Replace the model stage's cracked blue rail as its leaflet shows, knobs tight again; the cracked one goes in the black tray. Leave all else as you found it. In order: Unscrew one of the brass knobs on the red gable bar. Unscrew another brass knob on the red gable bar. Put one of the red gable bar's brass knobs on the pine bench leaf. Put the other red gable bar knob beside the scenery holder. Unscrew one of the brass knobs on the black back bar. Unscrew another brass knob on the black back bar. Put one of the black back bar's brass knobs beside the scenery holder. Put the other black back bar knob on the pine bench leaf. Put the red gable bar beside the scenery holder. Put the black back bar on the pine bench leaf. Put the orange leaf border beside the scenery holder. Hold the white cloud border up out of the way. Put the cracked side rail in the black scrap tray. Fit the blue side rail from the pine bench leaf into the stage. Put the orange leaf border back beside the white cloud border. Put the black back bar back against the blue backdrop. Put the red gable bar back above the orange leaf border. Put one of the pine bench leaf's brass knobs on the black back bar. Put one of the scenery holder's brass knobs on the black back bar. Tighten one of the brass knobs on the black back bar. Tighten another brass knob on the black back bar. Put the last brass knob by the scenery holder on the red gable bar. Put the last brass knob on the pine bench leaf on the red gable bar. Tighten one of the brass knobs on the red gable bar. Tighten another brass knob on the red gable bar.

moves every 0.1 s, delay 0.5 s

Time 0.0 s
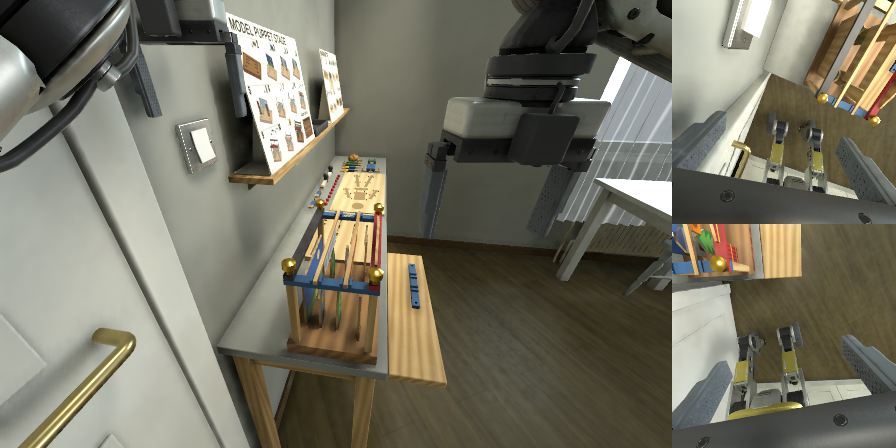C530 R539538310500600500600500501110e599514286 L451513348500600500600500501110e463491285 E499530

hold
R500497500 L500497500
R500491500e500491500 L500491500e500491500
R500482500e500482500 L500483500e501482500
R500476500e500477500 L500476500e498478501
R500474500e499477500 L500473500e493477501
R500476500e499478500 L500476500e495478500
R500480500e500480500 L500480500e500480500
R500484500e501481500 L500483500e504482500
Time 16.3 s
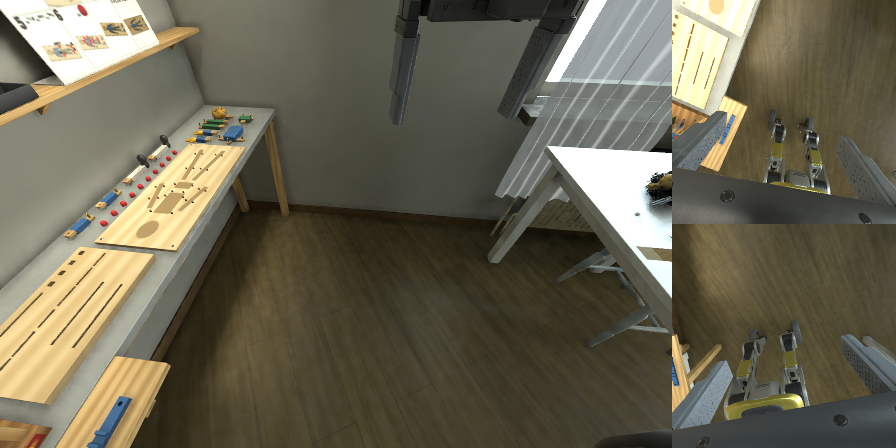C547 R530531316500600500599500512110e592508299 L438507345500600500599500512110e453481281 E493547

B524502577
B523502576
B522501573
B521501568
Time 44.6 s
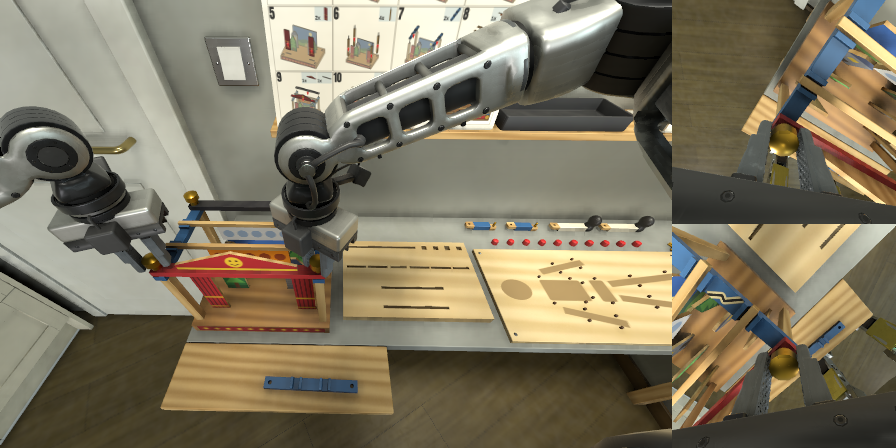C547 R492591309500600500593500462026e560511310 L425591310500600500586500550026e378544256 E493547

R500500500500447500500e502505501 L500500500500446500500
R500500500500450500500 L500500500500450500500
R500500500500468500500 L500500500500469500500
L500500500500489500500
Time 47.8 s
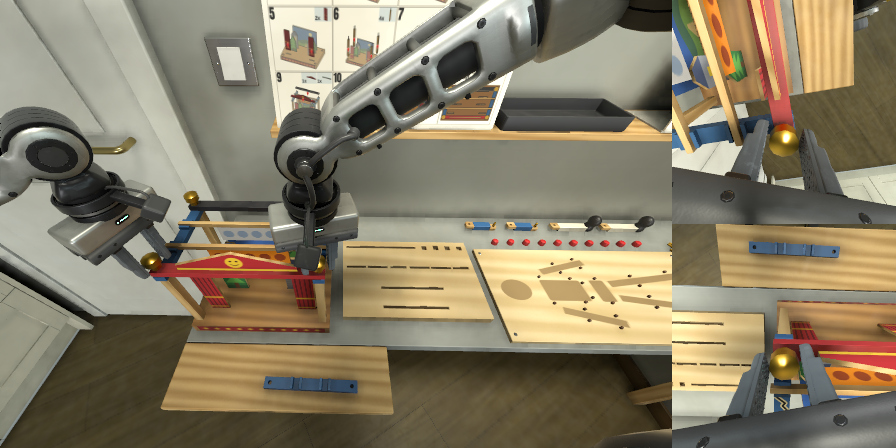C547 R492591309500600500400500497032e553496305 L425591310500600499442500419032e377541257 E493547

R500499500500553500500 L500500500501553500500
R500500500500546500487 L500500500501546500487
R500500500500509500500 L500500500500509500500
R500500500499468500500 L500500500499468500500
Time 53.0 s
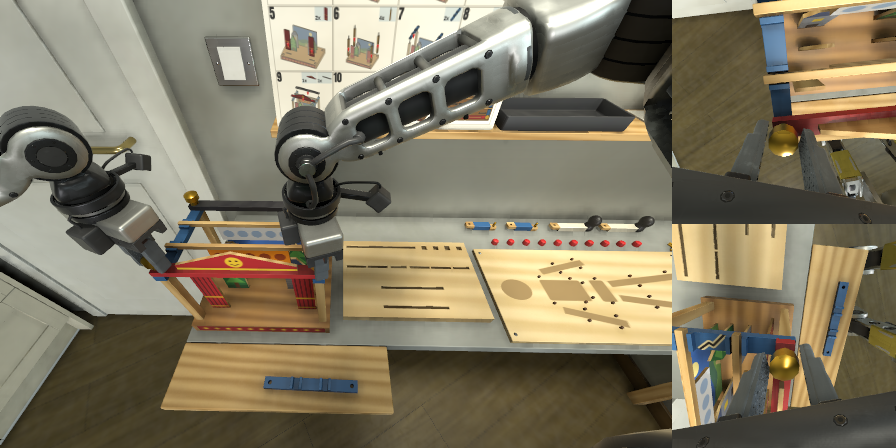C547 R492591309500600500509500400032e558506309 L425590310500600500585500447032e377542257 E493547

R500500500500554500500 L500500500500554500500
R499500500500554500500 L500500500500553500500e499496500
R500500500500554499500e490486493 L500500500500553500500
R500500500500554500500 L500500500500554500500
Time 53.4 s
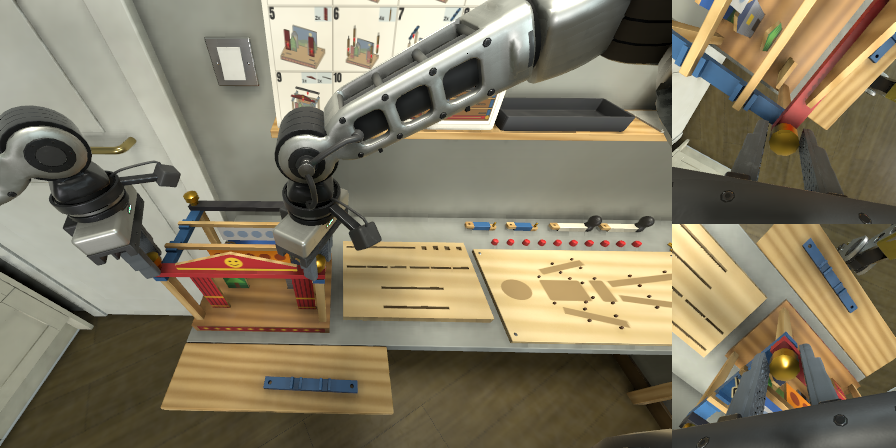C547 R492591309500600500434500425032e556502308 L425590310500600500519500402032e377542257 E493547

R500499500500553500500 L500500500500554500500
R500500500500553500500 L500500500500554500500
R500500500500554500500 L500500500500554499500
R500500500500554500500 L500500500500554499500
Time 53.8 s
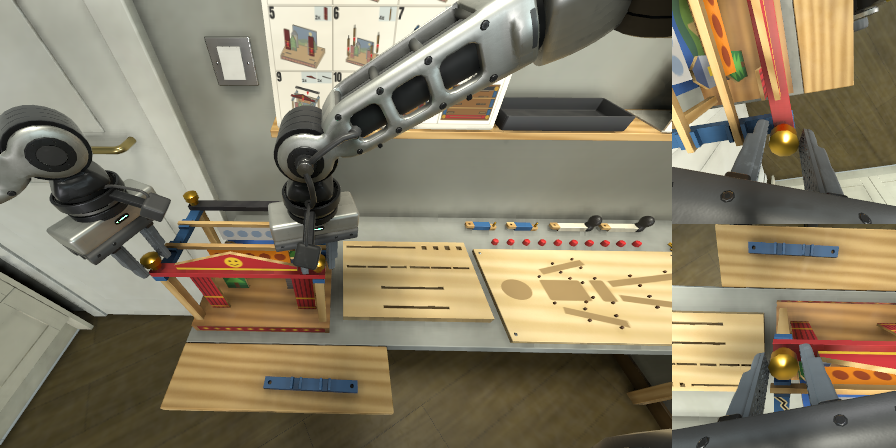C547 R492590309500600500400500497032e553497305 L425590310500600500442500418032e377541257 E493547

R500500500500554500500 L500500500500554500500
R500500500500546500487 L500500500500546500487
R500500500500508500500 L500500500500508500500e499498499
R500500500500468499500 L500500500500468500500
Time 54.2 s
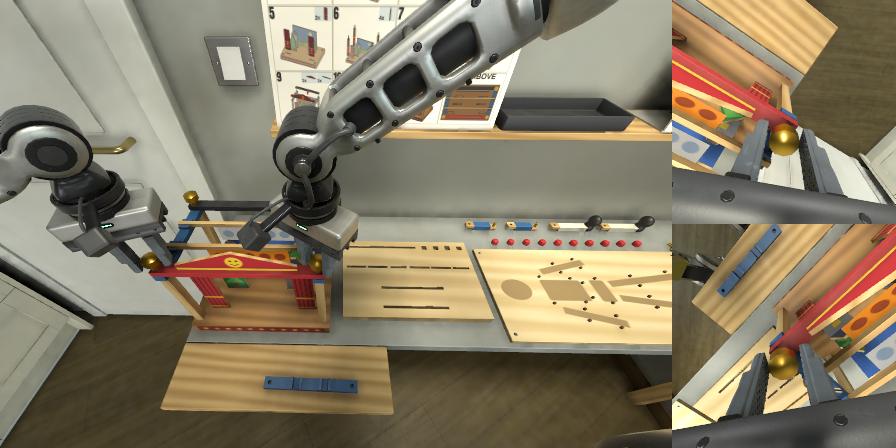C547 R492590309500600500430500571032e549491302 L425590310500600500401500487032e377541257 E493547

R500500500500449500500 L500500500500450500500
R500500500500446500500 L500500500500446500500
R500500500500446500500 L500500500500446500504
R500500500500446500500 L500500500500446501500e500498501
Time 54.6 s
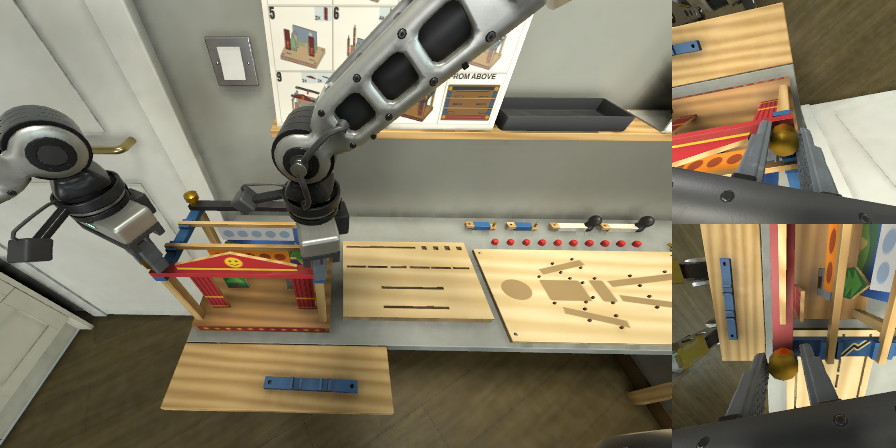C547 R492590309500600500475500597032e545487299 L425590310500600500408500539026e377540257 E493547

R500500500500446500500 L500500500500446501500
R500500500500447500504 L500500500500446500500
R500500500500447500500e506510505 L499500500500446500500
R500500500500446500500 L500500500500446500500
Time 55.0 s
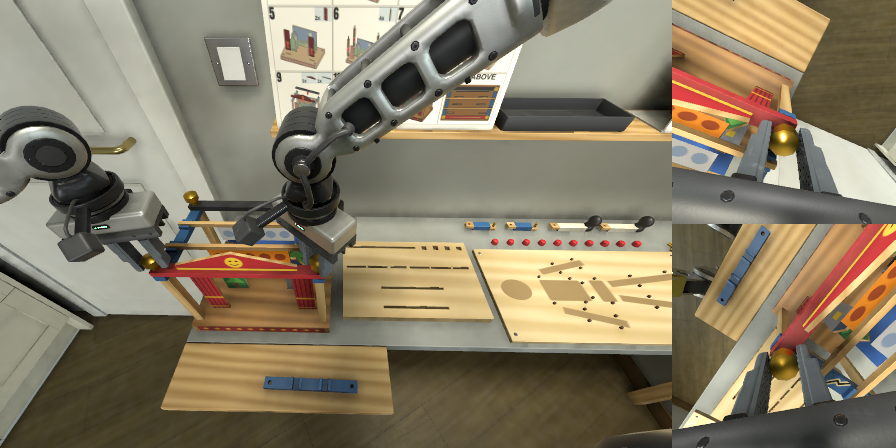C547 R492590309500600500413500550026e551493303 L425590310500600500408500462026e377541256 E493547

R500500500500446500500 L500500500500446501500
R500500500501446500500 L500500500499446501500
R500500500501446500500 L500500500500446500500
R500500500500446500500e504508503 L500500500500446500500e500499500
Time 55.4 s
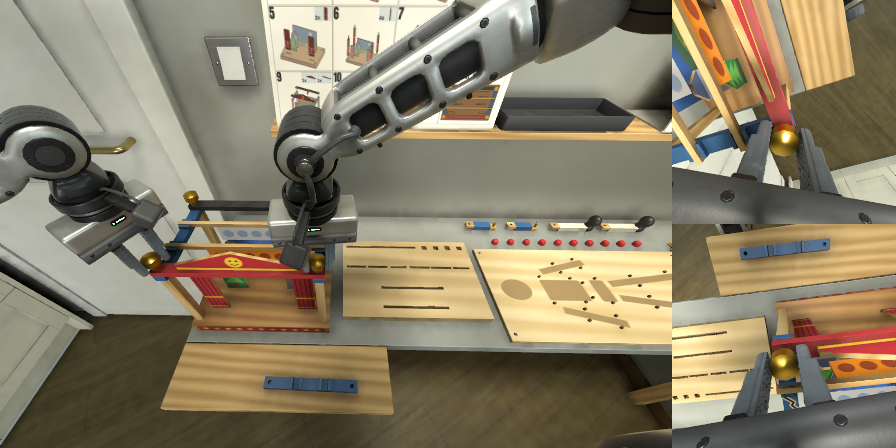C547 R492590309500600500404500471026e554499306 L425590310500600500465500406026e377541256 E493547

R500500501500446500500 L500500500500446500500
R500500501500446500500 L500500500500446500500
R500500500501446500500 L500500500500446500500
R500500500501446500500e504507502 L500500500500446500500
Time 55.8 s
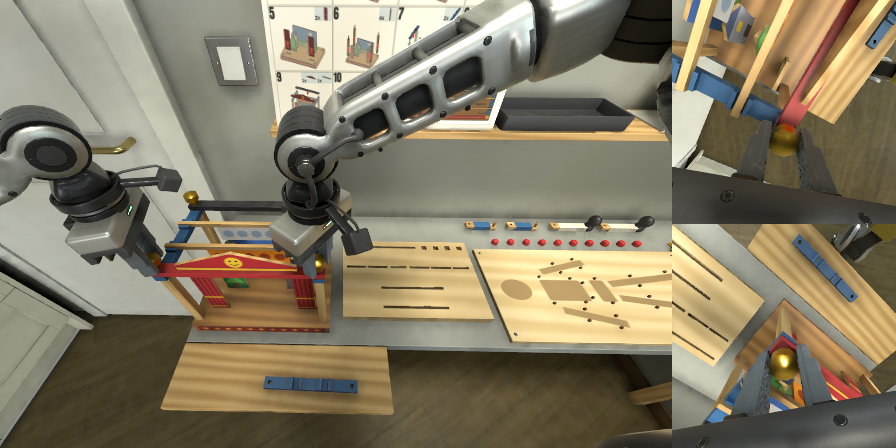C547 R492590309500600500456500410026e557504309 L425590310500600500544500410026e377542256 E493547

R500500501501446500500 L500500500500446500500
R500500501500447500500e501504501 L500500500500446500500
R500500500500447500500 L500500500500447500500e500499500
R500500500500446500500 L500500500500447500500
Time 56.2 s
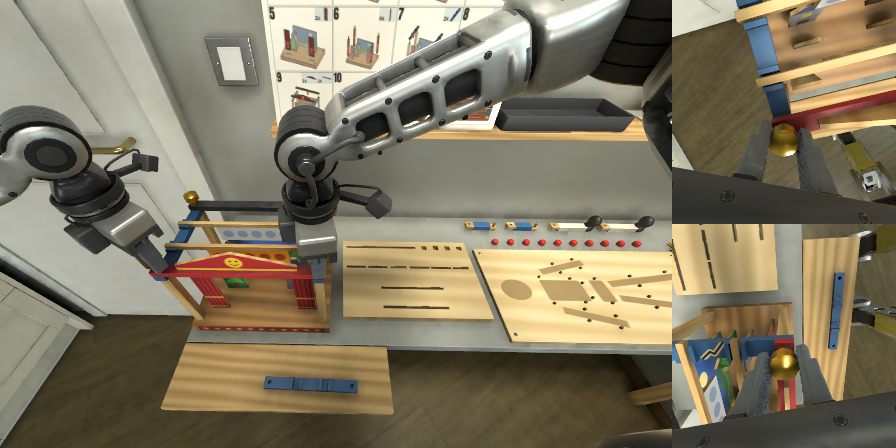C547 R492590309500600499535499406026e559508310 L425590310500600500596500471026e377543257 E493547

R500500500500446500500 L500500501500446500500
R500500500500446500500 L500500500500446500500
R500500500500446500500 L500500500500446500500
R500500500500446500500e502504501 L500500500500446500500e500499501
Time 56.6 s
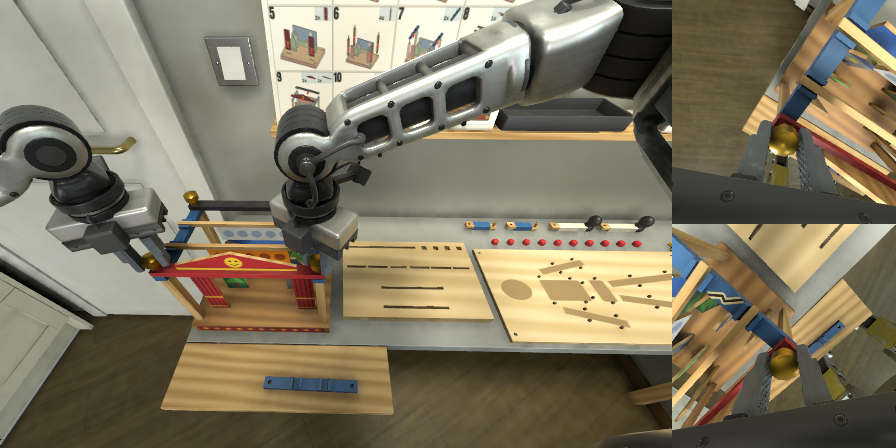C547 R492590309500600500592500461026e560510311 L425590310500600500587500550026e378543257 E493547

R500500500500446500500 L500500500500446500500
R500500500500450500500 L500500500500450500500
R500498500500469500500 L500498500500469500500
R500497500500489500500 L500497500500489500500
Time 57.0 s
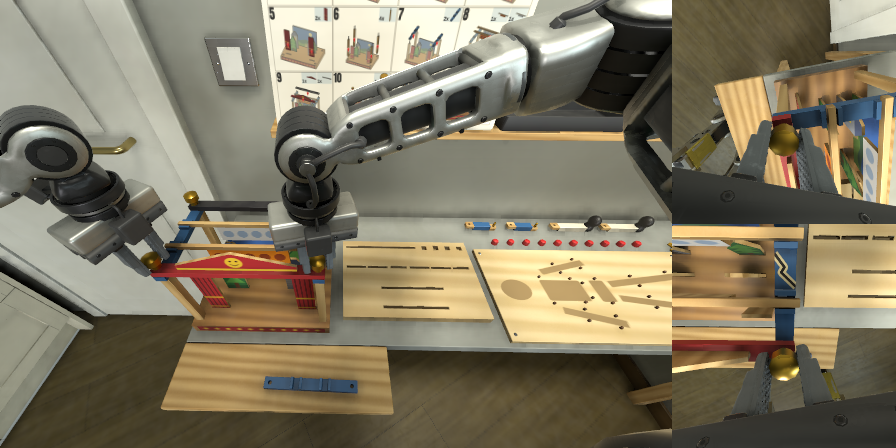C547 R492590309500600500591500541026e561514311 L425590310500600500522500597026e378545257 E493547

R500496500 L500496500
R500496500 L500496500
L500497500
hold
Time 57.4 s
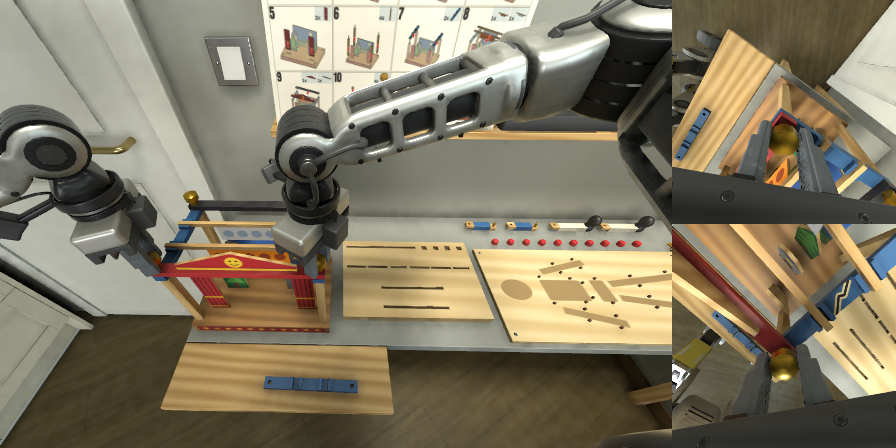C547 R492590309500600500545500589026e562516312 L425590310500600500457500590026e378545257 E493547

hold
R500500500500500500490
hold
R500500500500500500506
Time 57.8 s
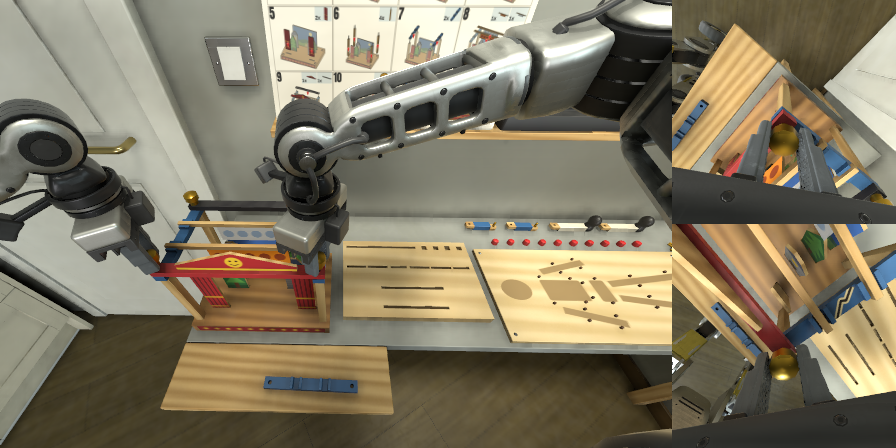C547 R492589309500600500544500590027e562515311 L425589310500600500455500589026e378544257 E493547

R500501500
R500503499
R500504499
R500504500
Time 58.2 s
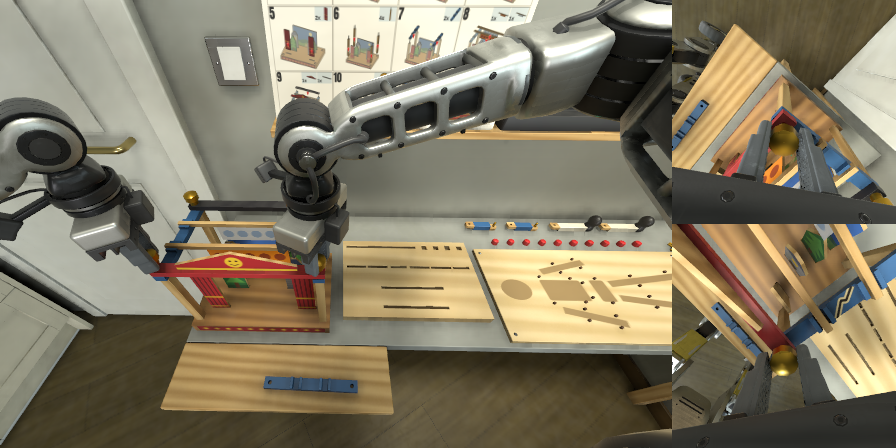C547 R492589309500600500544500590026e562515311 L425588310500600500455500590026e378544257 E493547

R500503500
hold
hold
R500500500500500500487
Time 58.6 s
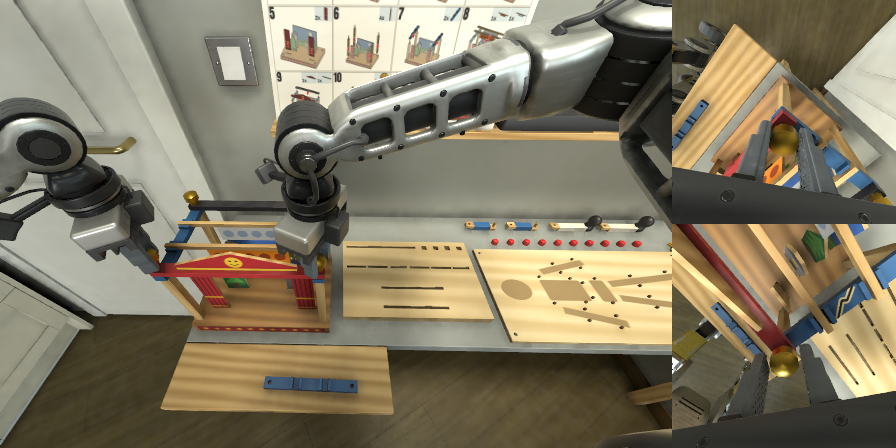C547 R492590309500600500544500590032e562516312 L425588310500600500455500590026e378544257 E493547

hold
hold
hold
hold
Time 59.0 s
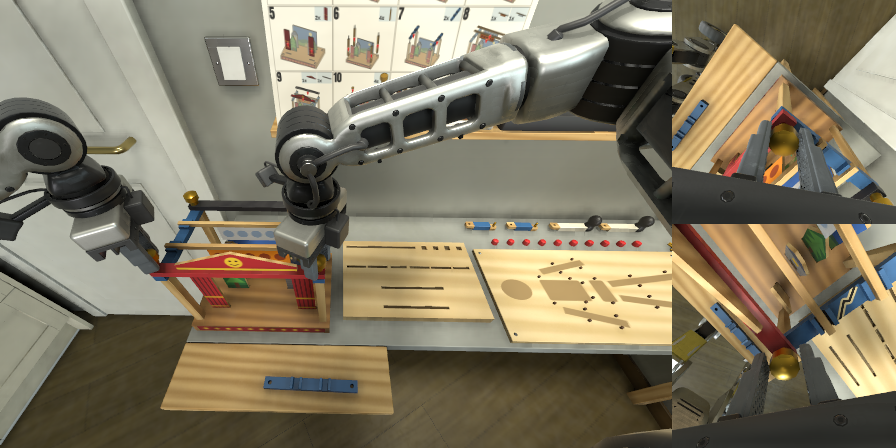C547 R492590309500600500544500590032e562516312 L425588310500600500455500590026e378544257 E493547

R500498500500500500504
R500497500
R500495500
R500495500
R500496500
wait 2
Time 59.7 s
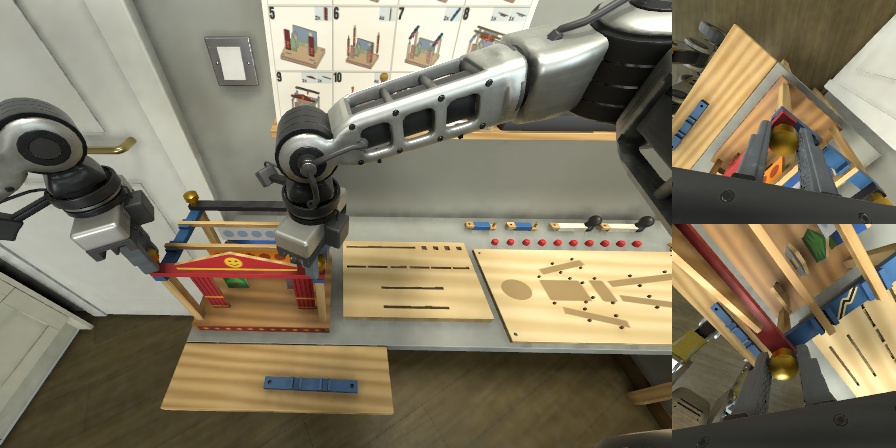C547 R492590309500600500544500590026e562516312 L425589310500600500455500590026e378544257 E493547

R500501499
R500506500500497500500
R500506500500483500500
R500502500500474500514e500500500
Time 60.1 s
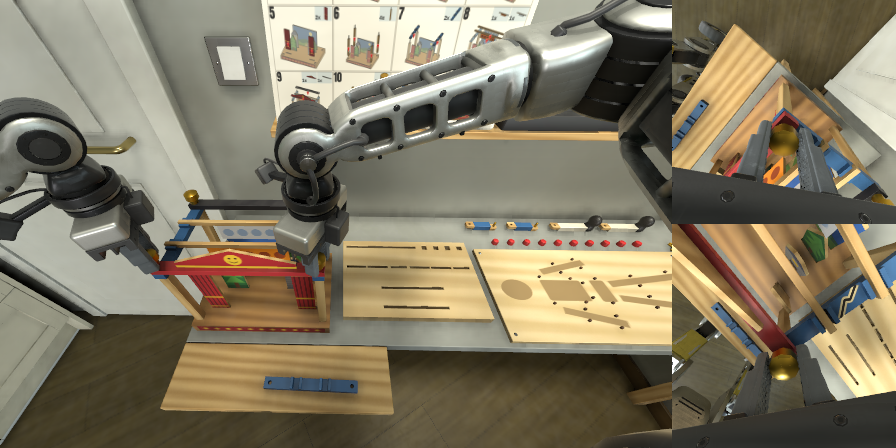C547 R492589309500600500544500590026e562516311 L425589310500600500455500590026e378544257 E493547

R500500500500501500506
R500500500500536500500
R500500500500552500500
R500500500500554500500e498493499
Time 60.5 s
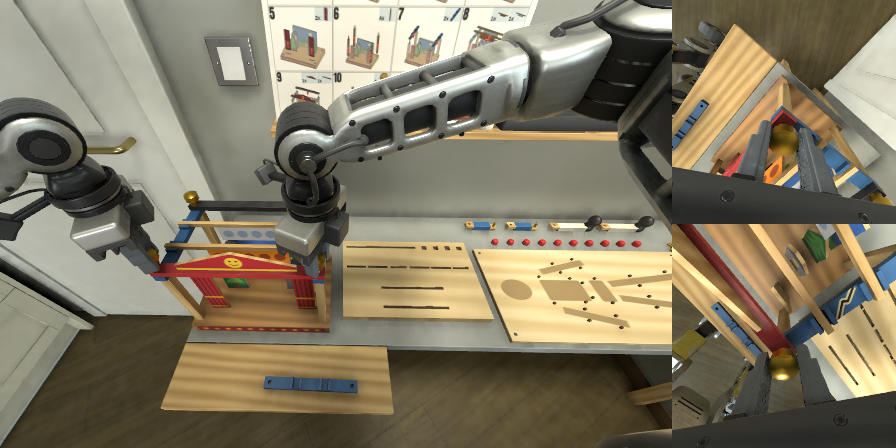C547 R492590309500600500539500592026e562517312 L425589310500600500455500590026e378544257 E493547

R500500500500555500500
R500500500500555500500
R501500500500555500500
R500500500500555500500e498492498
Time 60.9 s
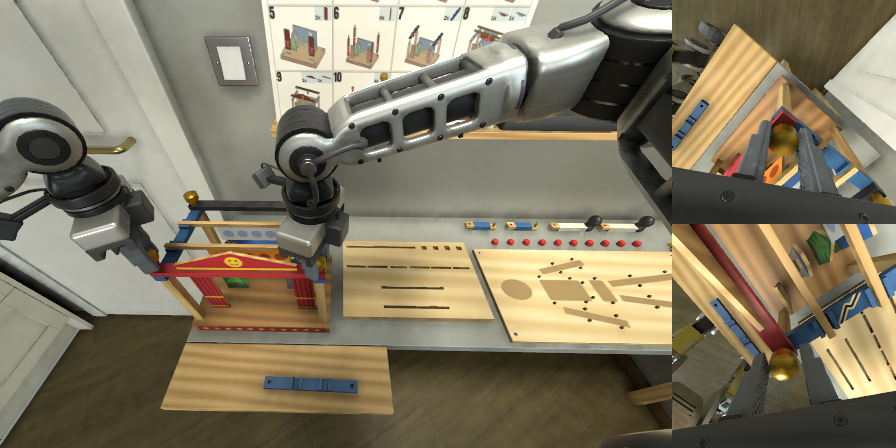C547 R492590309500600500556500583032e562515311 L425588310500600500455500590026e378544257 E493547

R500500500500555500500
R500499500500555500500
R500500500500554500500
R500500500500554500500e497491498
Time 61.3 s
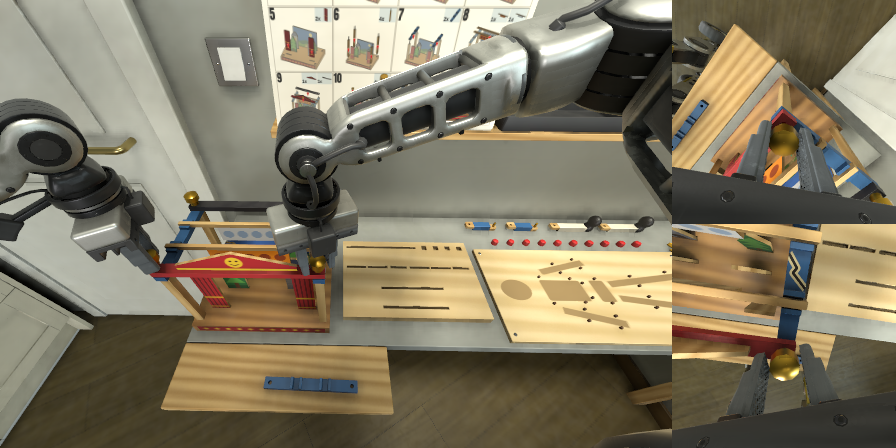C547 R492591309500600500599500515032e561513311 L425589310500600500455500590026e378544257 E493547

R500500500500555500500
R500500499500555500500
R500500500500555500500e495489496
R500500500500555500500
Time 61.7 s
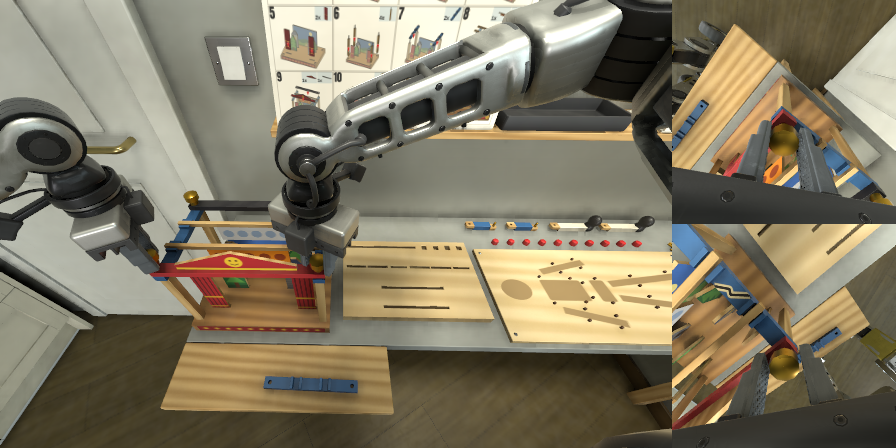C547 R492590309500600500577500437032e560510310 L425588310500600500455500590026e378544257 E493547

R500500500500554500500
R500500500500554500500
R500500500500555500500
R500500500500555500500
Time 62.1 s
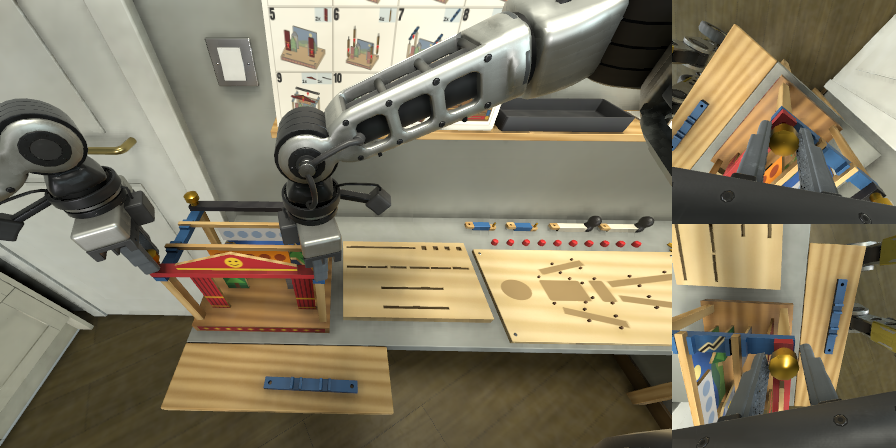C547 R492591309500600500505500400032e558506309 L425589310500600500455500590026e378544257 E493547

R500499500500555499500e492486494
R500499500500547500487
R500500500501508500500
R500501500500467500500
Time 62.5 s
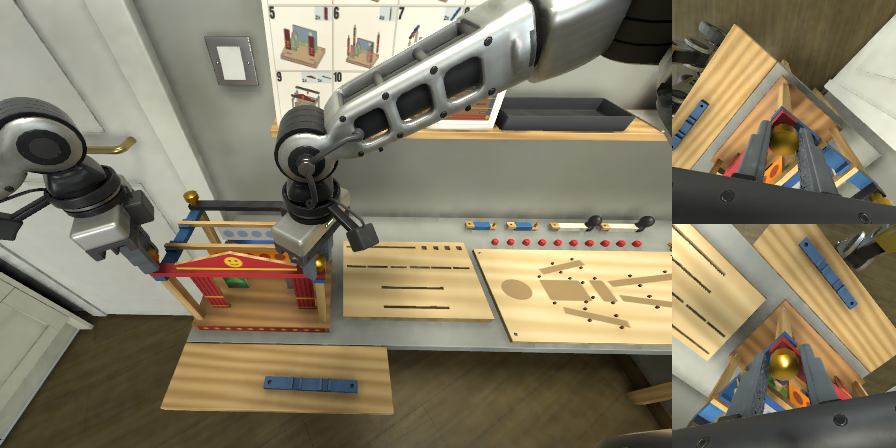C547 R492590309500600500430500429032e556502308 L425588310500600500455500590026e378544257 E493547

R500501500500449500500
R500501500500445500500
R500500500500444500500
R500500500500444500500e504508503
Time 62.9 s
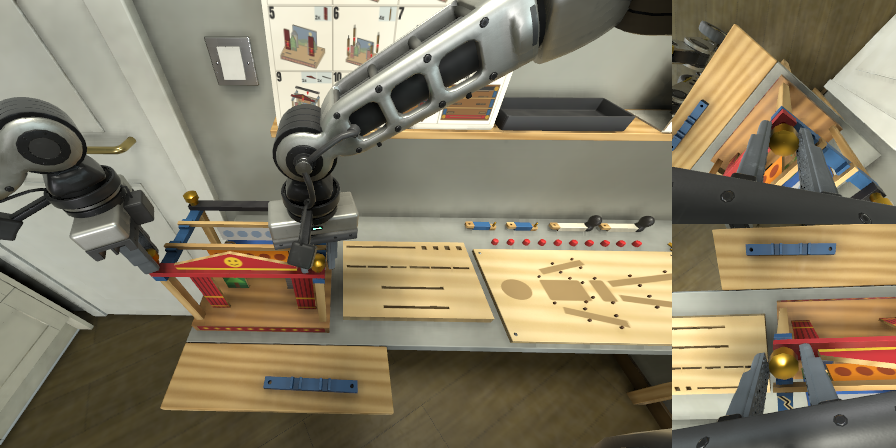C547 R492590309500600500400500490026e554498306 L425588310500600500455500590026e378544257 E493547

R500500500500444500500
R500500500500444500500
R501500500500444500500
R501500500500444500504
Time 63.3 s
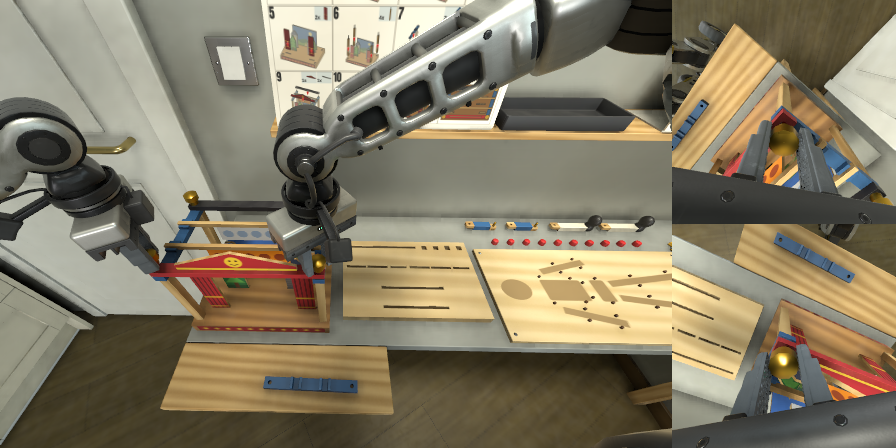C547 R492590309500600500433500426026e557503308 L425588310500600500455500590026e378544257 E493547

R500501500500444500500e502506502
R499501500500444500500
R500500500500444500500
R500500501500444500500
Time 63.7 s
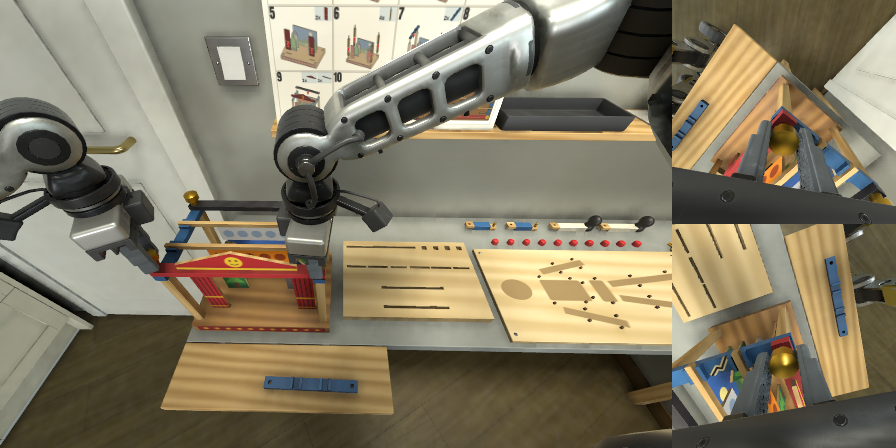C547 R492590309500600500510500400027e559507310 L425588310500600500455500590026e378544257 E493547

R500500500500444500500
R500500500500445500500e501505501
R500500500500445500500
R500500500500444500500
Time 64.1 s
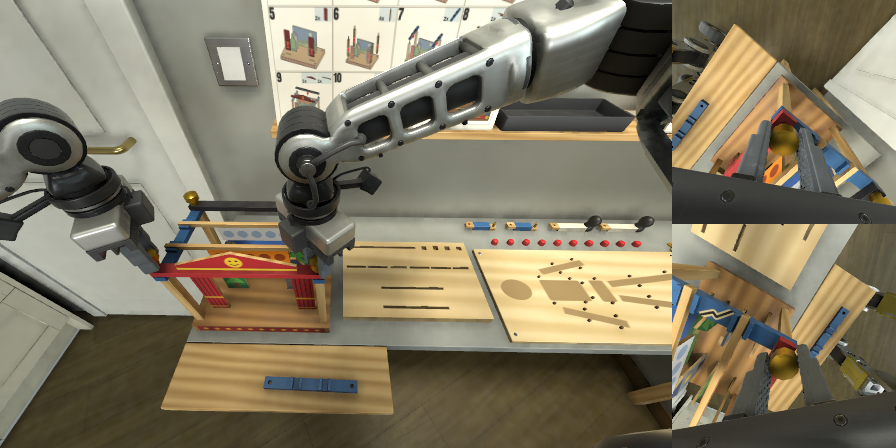C547 R492590309500600500581500441026e560511311 L425589310500600500455500590026e378544257 E493547

R500500500500444500500
R500500500500444500500e502504501
R500500500500444500500
R500500500500448500500
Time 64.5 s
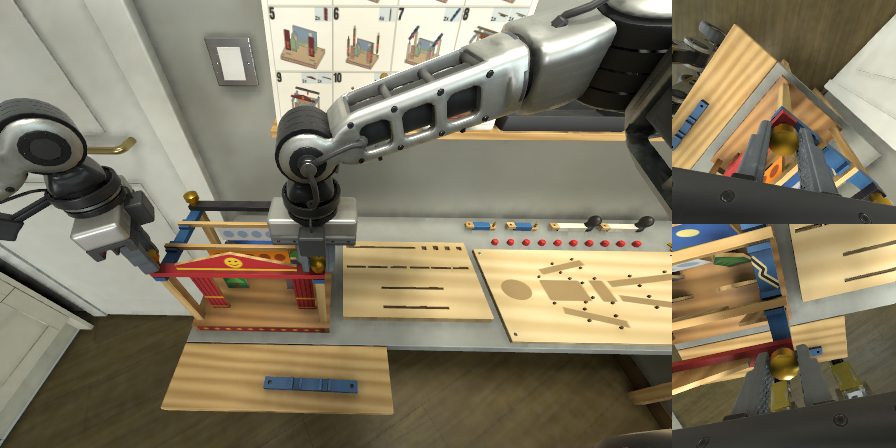C547 R492590309500600500598500519026e561514311 L425589310500600500455500590026e378544257 E493547

R500499500500468500500
R500497500500488500500
R500496500
R500494500
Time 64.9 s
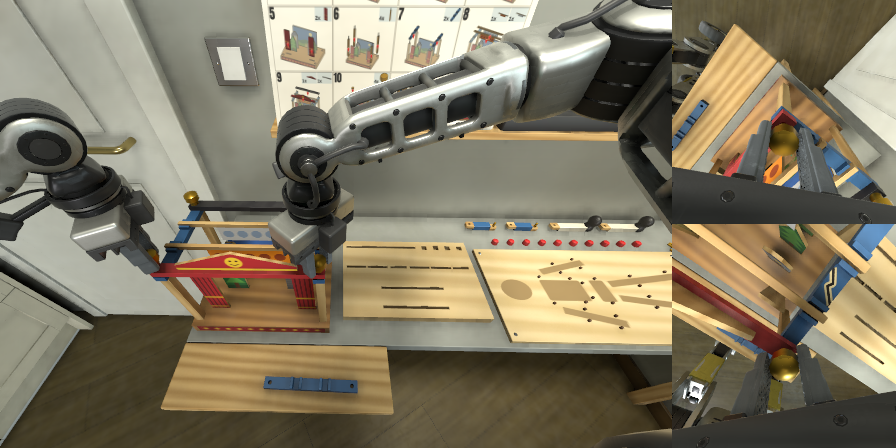C547 R492590309500600500551500586026e562517312 L425589310500600500455500590026e378544257 E493547

hold
hold
hold
hold
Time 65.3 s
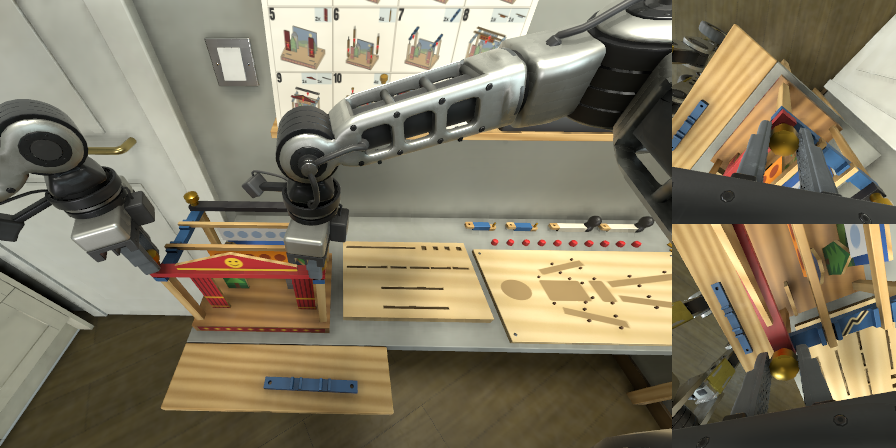C547 R492590309500600500515500599026e562517312 L425589310500600500455500590026e378544257 E493547

R506492505500505500500 L500494488500506500500
R514485512500512500500e515488495 L500492475500513500500
R525493522500521500500 L501509465500522500500
R532508531500529499500 L502531461500529500500
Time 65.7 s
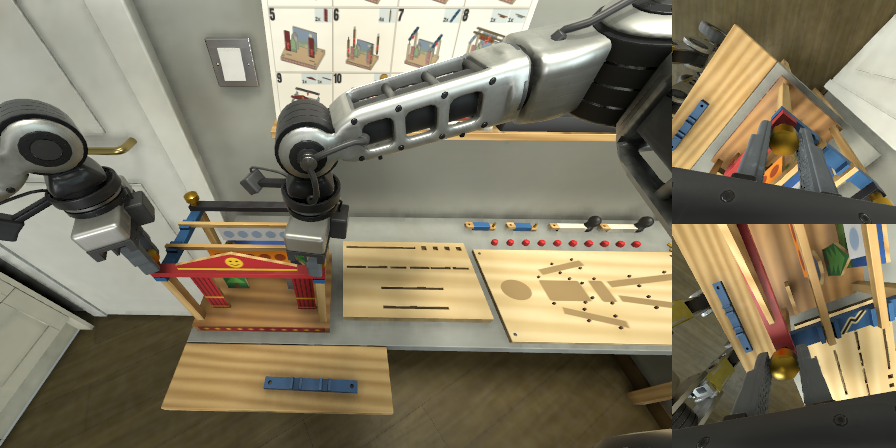C547 R492589309500600500514500599026e563517312 L425589310500600500455500590026e378544257 E493547

R532522535500531500500 L503546466500531500500
R528532534500530500500 L504553473499530500500
R526537531500530500500 L503556478499530500500
R526539529501531499500 L503557480500531500500
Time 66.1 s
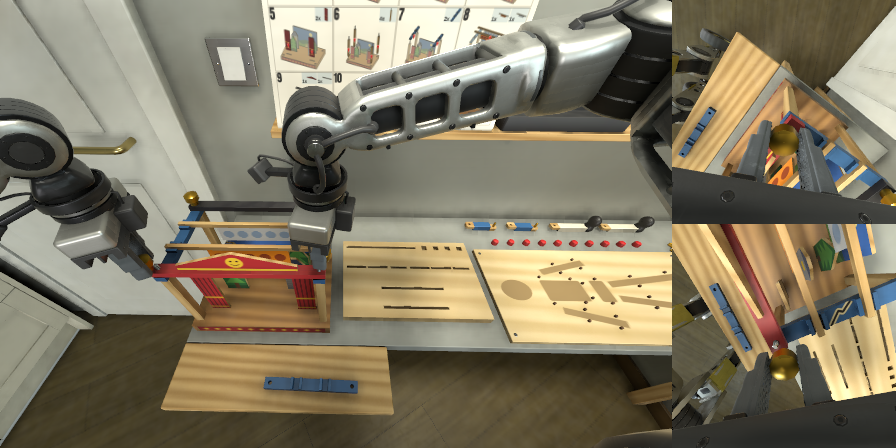C547 R496585313500600500527500596026e569514310 L425587303500600500468500595026e375543250 E493547

R527539528501532500500 L501558482501532500500e502511495
R527540526501532500500 L501557484500533499500
R528540526500533500500 L500552488500528499500
R527541525500533500500 L499546491500520500500
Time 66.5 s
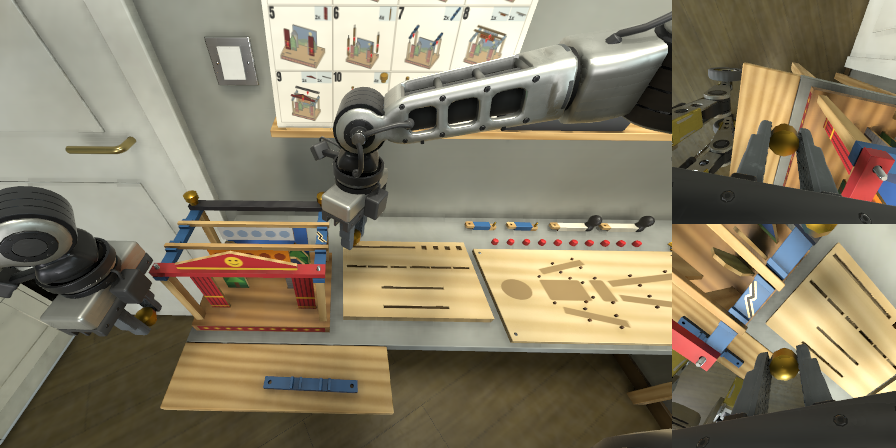C547 R510595328500600499567501574026e577521309 L426608289500600499514501599026e373547241 E493547

R526541523501531500500e500521499 L499534495500512500500
R525541521501529500500e496522500 L500523498500505500500
R519538518500524500500e492522500 L500511500
R514534513500517500500e492522499 L500503501
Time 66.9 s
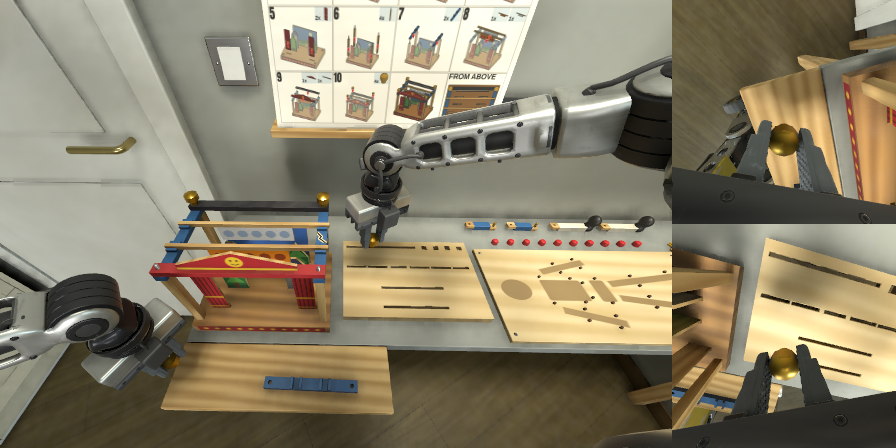C547 R522613340500600500594500533026e580531309 L427634282500600499559500581026e375553240 E493547

R508526508501510500500
R504518504501505500500
R501509501 L500500500500500500500
R500503500
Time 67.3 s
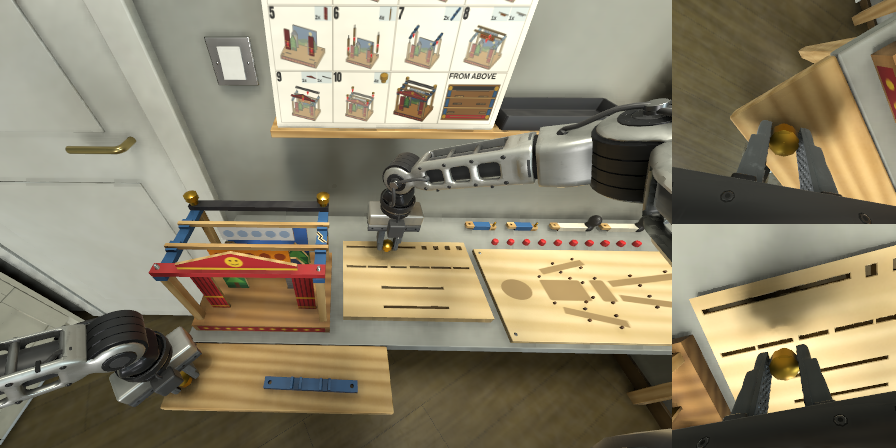C547 R533632350500600499599500487026e579541308 L427647280500600499571500571026e377558241 E493547

hold
hold
R500501500500500500515 L500500500500500500515
R500500500500500500510 L500500500500500500510
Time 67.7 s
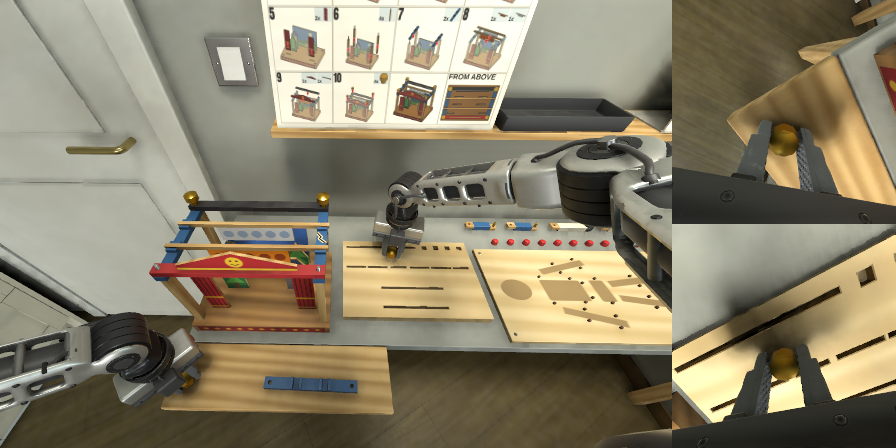C547 R537642353500600500596500473026e576547308 L427647280500600500571500571026e377558241 E493547

hold
hold
R500491500 L500491500
R500477500 L500476500
R496464499500507500500 L499463502500505500500
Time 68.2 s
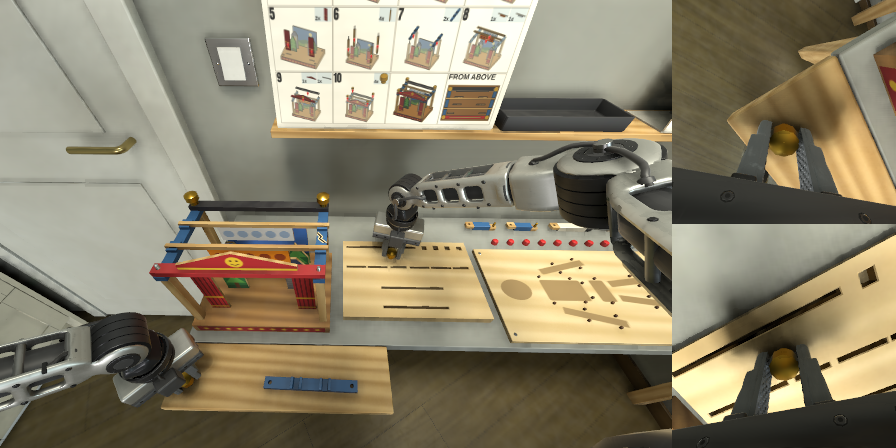C547 R537642353500600500596500473040e576547308 L427647280500600500571500571041e377558241 E493547

R488458496500519500500 L498455505500515500500
R481454495500530500500 L497449509500523500500
R477450494499537500500 L497444512500527500500
R475448494499540500500e493469502 L497442516500527500500
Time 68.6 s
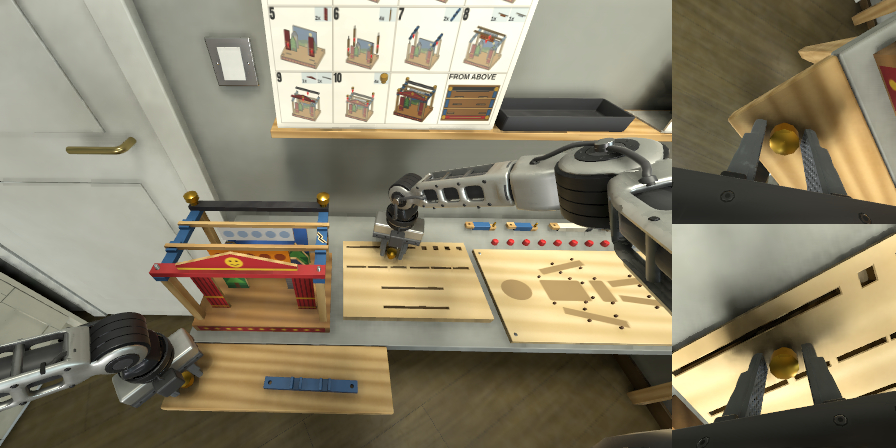C547 R537639353500600500596500473036e578544308 L427644280500600500571500571036e376556240 E493547

R474448494500541500500e489467503 L498443520500524500500
R472449495500540500500e489471501 L499446526499521500500
R471450497499539500500e483475502 L501448531499519500500
R469451499499539500500 L501453538500518500500e509491533
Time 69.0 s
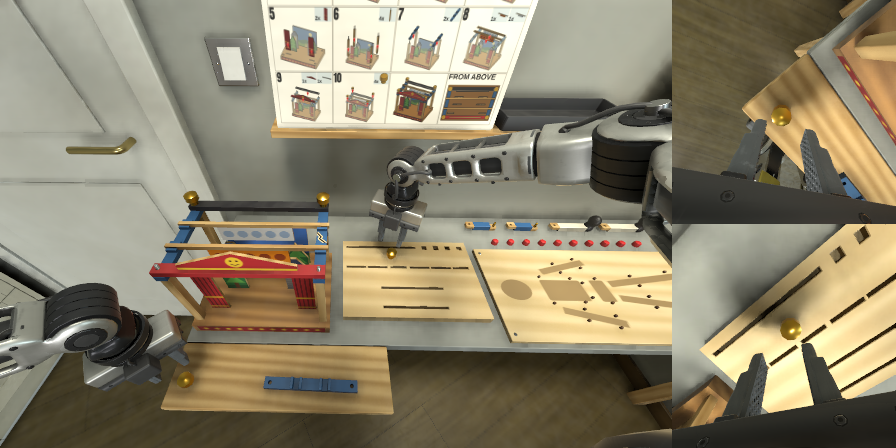C547 R531620351500600500582500443036e580533309 L426624283500600500586500551036e372546238 E493547

R465455500500539500500 L500460545500517500500
R460465501500537500500 L500468551500517500500
R457479502500535500500 L501476556500517500500
R463495502500528500500 L501483559500517500500
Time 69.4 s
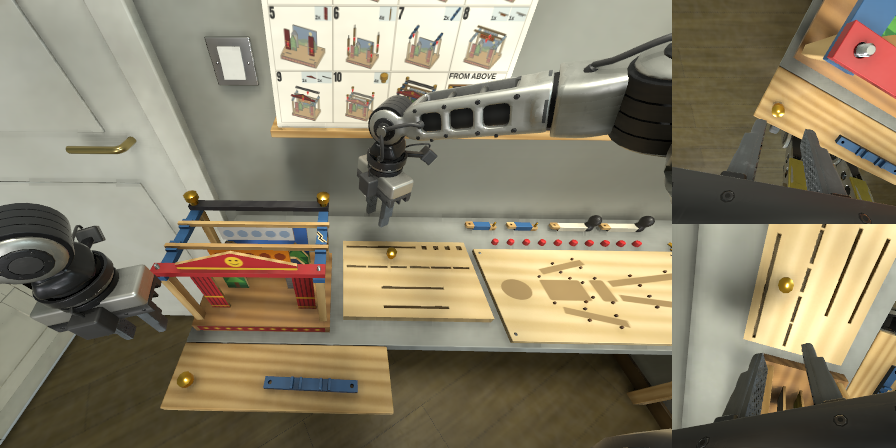C547 R519597349500600500535500406036e574519310 L425599293500600500598500518036e373541245 E493547

R475509501500518500500 L500489560500516500500
R488513501500510500500 L500494559501516501500
R496507501 L501500556501515501500e532492536
L500507546501512501500
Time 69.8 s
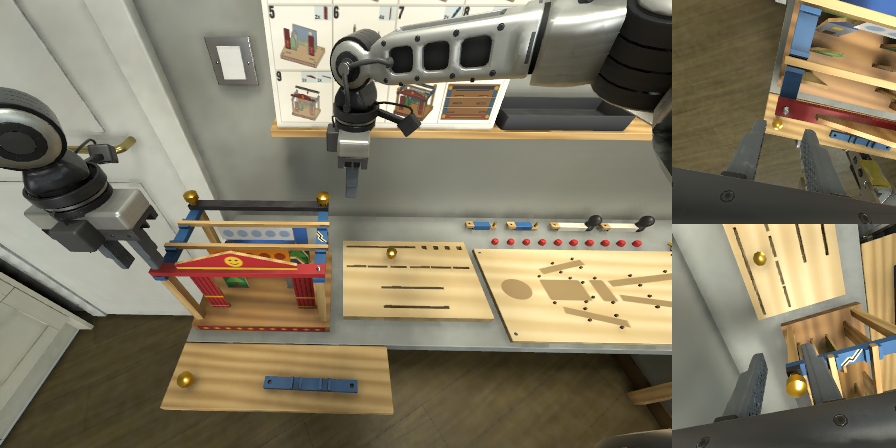C547 R502579349500600500478500402036e560512311 L425582313500600500600500492036e380539262 E493547

L499513531501508501500
L499514517501504500500
hold
L499503501
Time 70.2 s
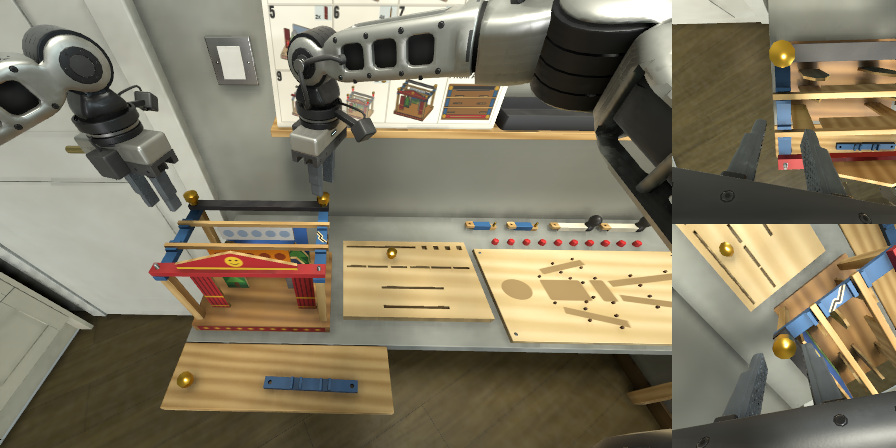C547 R493582349501600499455500411036e553514311 L426578338501600499594499467036e393537279 E493547

L499501500501500501500
hold
hold
R500509500 L500509500
